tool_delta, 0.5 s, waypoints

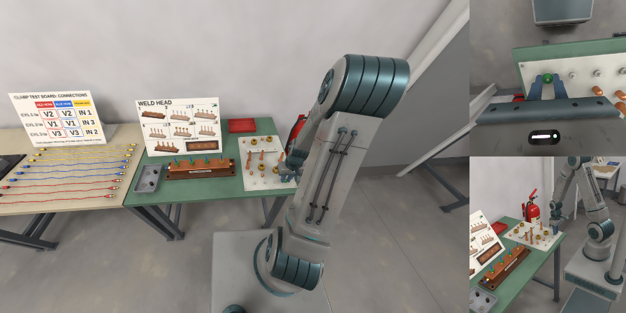R 250 659 411, 0 100 0, -100 0 -7, 21. Base. Head -2 50. Camera 678, 0 76 65, 100 0 0

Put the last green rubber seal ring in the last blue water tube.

R495514470500500500479 E501500
